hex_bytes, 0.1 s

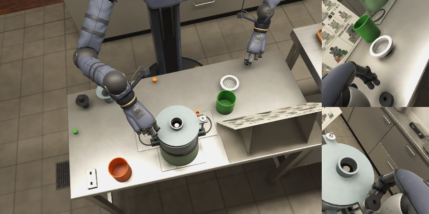R -128 908 409, 1 100 1, 65 0 -76, 24, tips 15 27 124, 24 67 125, 6 66 125, -10 43 56, -22 42 51. L 320 1128 857, 0 100 -1, 33 1 94, 44, tips 15 -17 124, 23 -76 125, 6 -76 126, -10 -41 66, -22 -39 60. Base. Camera 1178, -8 88 47, 100 9 0

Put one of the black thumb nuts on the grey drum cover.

800800800800800800C368017C180C80082880D80082880D8008008008008008008037FE87B8008008008A4800800800800800800800800800800800800800800800800800800
